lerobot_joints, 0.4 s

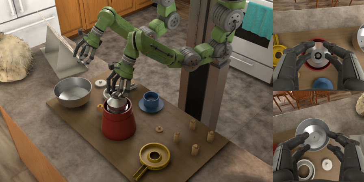R joints 7 -19 76 78 135 117 -123, 585 -285 250, 62 -18 -76, -27 -96 1, 45, tips 18 -30 146, 18 31 147, -18 31 146, -18 -30 147. L joints -19 4 70 54 133 121 -122, 631 31 235, 51 -7 -86, -13 -99 1, 18, tips 18 17 145, 18 -16 145, -18 -26 147, -18 24 147. Torso joints 795. Base. Camera 1249 840 1057, -53 -57 -63, -72 69 -1
{"right_j1.pos": 6.9, "right_j2.pos": -18.5, "right_j3.pos": 76.1, "right_j4.pos": 77.6, "right_j5.pos": 134.9, "right_j6.pos": 117.0, "right_j7.pos": -123.2, "right_grip.pos": 35, "right_thumb_x.pos": 18.5, "right_thumb_y.pos": -30.1, "right_thumb_z.pos": 146.5, "right_index_x.pos": 18.4, "right_index_y.pos": 30.5, "right_index_z.pos": 146.8, "right_middle_x.pos": -18.4, "right_middle_y.pos": 30.6, "right_middle_z.pos": 146.4, "right_ring_x.pos": -18.4, "right_ring_y.pos": -30.5, "right_ring_z.pos": 146.6, "left_j1.pos": -19.3, "left_j2.pos": 4.3, "left_j3.pos": 69.8, "left_j4.pos": 54.0, "left_j5.pos": 132.9, "left_j6.pos": 120.9, "left_j7.pos": -121.9, "left_grip.pos": 14, "left_thumb_x.pos": 18.5, "left_thumb_y.pos": 17.5, "left_thumb_z.pos": 145.3, "left_index_x.pos": 18.4, "left_index_y.pos": -16.2, "left_index_z.pos": 144.7, "left_middle_x.pos": -18.4, "left_middle_y.pos": -25.5, "left_middle_z.pos": 146.7, "left_ring_x.pos": -18.4, "left_ring_y.pos": 24.2, "left_ring_z.pos": 146.8, "t1.pos": 795.1, "forward.pos": 0.0, "left.pos": 0.0, "turn_left.pos": 0.0}

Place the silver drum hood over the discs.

{"right_j1.pos": 6.9, "right_j2.pos": -18.6, "right_j3.pos": 76.1, "right_j4.pos": 77.6, "right_j5.pos": 134.9, "right_j6.pos": 117.0, "right_j7.pos": -123.2, "right_grip.pos": 35, "right_thumb_x.pos": 18.5, "right_thumb_y.pos": -30.1, "right_thumb_z.pos": 146.5, "right_index_x.pos": 18.4, "right_index_y.pos": 30.5, "right_index_z.pos": 146.9, "right_middle_x.pos": -18.4, "right_middle_y.pos": 30.5, "right_middle_z.pos": 147.1, "right_ring_x.pos": -18.4, "right_ring_y.pos": -30.8, "right_ring_z.pos": 147.1, "left_j1.pos": -19.3, "left_j2.pos": 3.6, "left_j3.pos": 68.9, "left_j4.pos": 54.8, "left_j5.pos": 133.6, "left_j6.pos": 119.7, "left_j7.pos": -121.1, "left_grip.pos": 14, "left_thumb_x.pos": 18.5, "left_thumb_y.pos": 17.5, "left_thumb_z.pos": 145.4, "left_index_x.pos": 18.4, "left_index_y.pos": -16.5, "left_index_z.pos": 144.3, "left_middle_x.pos": -18.4, "left_middle_y.pos": -16.9, "left_middle_z.pos": 144.7, "left_ring_x.pos": -18.4, "left_ring_y.pos": 15.7, "left_ring_z.pos": 144.8, "t1.pos": 795.1, "forward.pos": 0.0, "left.pos": 0.1, "turn_left.pos": 0.0}
